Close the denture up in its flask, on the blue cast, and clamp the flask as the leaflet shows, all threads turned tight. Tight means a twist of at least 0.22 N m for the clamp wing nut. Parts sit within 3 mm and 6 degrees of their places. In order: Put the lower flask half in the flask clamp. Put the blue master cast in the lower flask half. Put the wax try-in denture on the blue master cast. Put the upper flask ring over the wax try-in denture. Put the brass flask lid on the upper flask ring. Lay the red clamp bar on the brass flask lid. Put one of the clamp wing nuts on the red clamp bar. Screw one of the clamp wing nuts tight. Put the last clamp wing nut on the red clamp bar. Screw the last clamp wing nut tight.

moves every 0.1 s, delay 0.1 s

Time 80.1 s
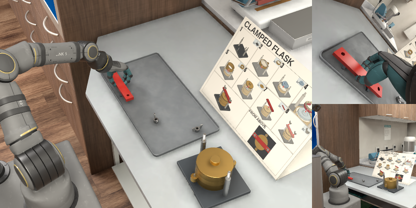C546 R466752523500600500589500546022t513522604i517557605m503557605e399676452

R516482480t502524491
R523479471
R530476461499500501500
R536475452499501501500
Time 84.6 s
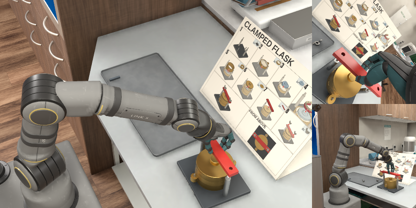C546 R539724427502600499591498540022t512522604i517557605m504557606e442652402

R500502500
R500502500
R500502500
R500498500t503523492m500490496
hold
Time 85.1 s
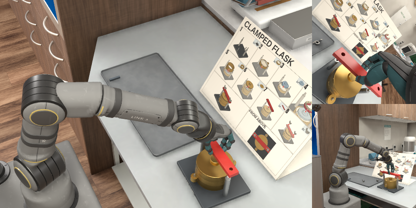C546 R539724427503600499591498541022t512522604i517557605m504557605e442652402

hold
hold
hold
hold
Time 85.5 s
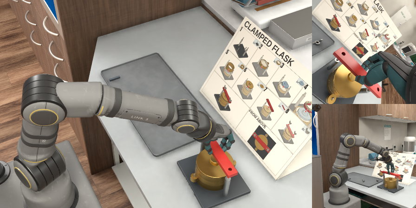C546 R539724427502600499591498541022t513522604i517557605m504557605e442652402

R501496500
R500493500
R500493500
hold
hold
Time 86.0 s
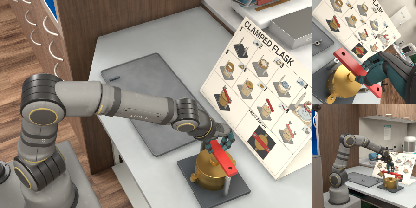C546 R539723427502600499591498541022t513522604i517557605m504557605e442652402

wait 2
R501498500500501500500
hold
R501500500500502500500
R501502500
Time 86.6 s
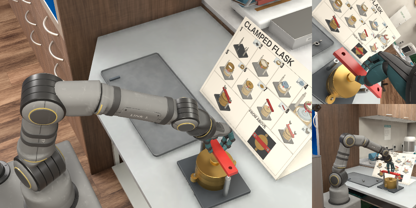C546 R539723427502600499592498540022t513522604i517557605m504557605e442652402

hold
R500502500
R500502500
R500502500
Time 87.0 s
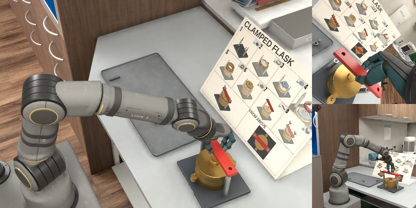C546 R539724427502600499592498539022t513522604i517557605m504557605e442652402

R500502500
R500502500
R500502500
R501502500
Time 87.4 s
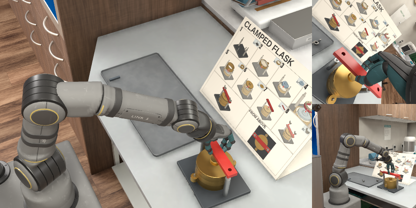C546 R539725427502600499592498539022t513522604i517557605m504557605e442652402

R501502500
hold
R500500500
hold
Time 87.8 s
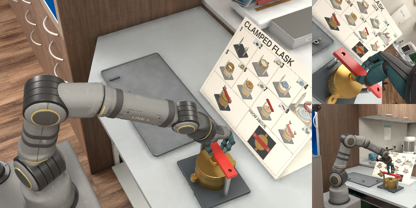C546 R540726427502600499592498539022t513522604i517557605m504557605e443653402

hold
R500500500
R499502500500499501500
R499505500
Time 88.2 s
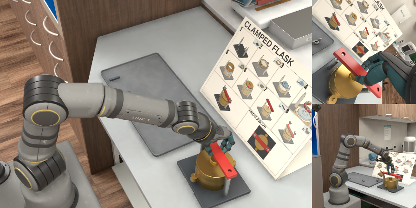C546 R539726427502600499592498539022t513522604i517557605m504557605e443653402

R499506500
R500506500
R500506500
R501506500
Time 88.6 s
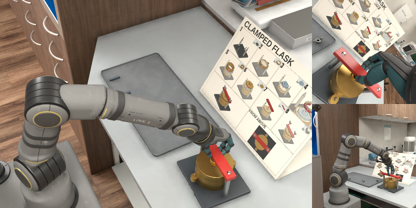C546 R539728427501600499592499540022t513522604i517557605m504557605e444653401

R501506500
R500506500
R500505500
R500504500
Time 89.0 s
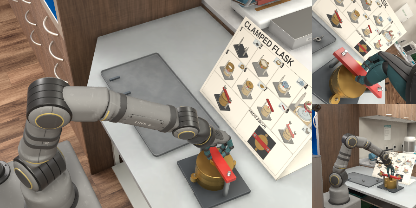C546 R539731427501600499592499540022t513522604i517557605m504557605e445653400

R500503500
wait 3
R500501500t501512497i501492498m500495498
Rt500499500i500499500m500499500
R500500500i500501500m500501500
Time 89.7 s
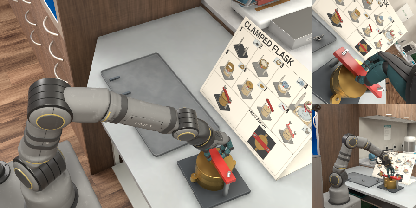C546 R539732427502600499592499540023t513522605i517557605m503557605e445653400

R500498500t500499500i499502500m500502500
R500490500t500499500i500502500m500502500
R500481502t500498500i500502500m500503500
R500470506t500491500i500508500m500508500
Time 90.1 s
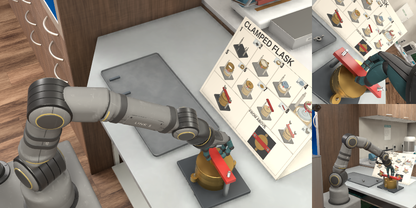C546 R539731427501600499592499540027t513520605i517560605m503560606e445653400

R498465511500499500500t500491500i501509500
R497467519i501506500
R495476528500498501500
R494490539t500499500
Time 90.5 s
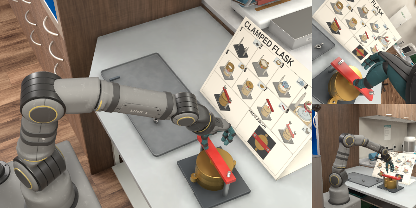C546 R538721431502600499591499540043t512511605i517568605m503567606e442652403

R493504547500498501500
R491519555501498501500
R490530559501497500500
R490539562501497500500
